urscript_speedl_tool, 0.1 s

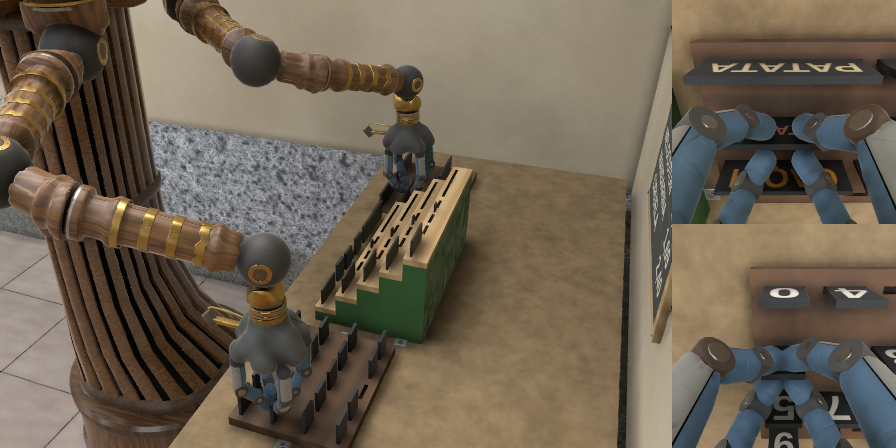R -115 826 817, 0 100 0, 92 0 40, 6, tips 0 -14 177, 12 -2 176, -1 12 177, -13 2 177. L 186 819 1586, 7 100 -2, -40 5 92, 28, tips 0 24 179, 23 0 178, 0 -24 179, -24 0 179. Base. Camera 880, -1 51 86, 100 1 0

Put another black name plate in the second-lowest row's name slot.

speedl(in_tool([-0.002, -0.001, -0.051, 0.00, 0.00, 0.00]), a=5) # right
rq_move(255) # right
set_thumb([0.000, 0.000, 0.000]) # right
set_index([0.000, 0.000, 0.000]) # right
set_middle([0.000, 0.000, 0.000]) # right
set_ring([0.000, 0.000, 0.000]) # right
speedl(in_tool([0.000, 0.000, 0.000, 0.00, 0.00, 0.00]), a=5) # left
rq_move(219) # left
set_thumb([0.000, 0.000, 0.000]) # left
set_index([0.000, 0.000, 0.000]) # left
set_middle([0.000, 0.000, 0.000]) # left
set_ring([0.000, 0.000, 0.000]) # left
set_base([0.000, 0.000, 0.00])
